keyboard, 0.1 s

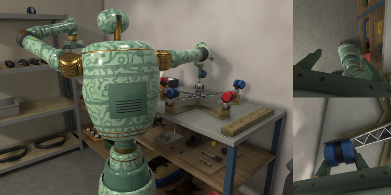R 411 339 1684, 2 100 0, -34 0 -94, 53. L -456 172 1408, 0 100 0, 97 0 25, 110. Base. Camera 495, 0 29 96, 100 2 0

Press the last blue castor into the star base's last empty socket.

R> f3 x10
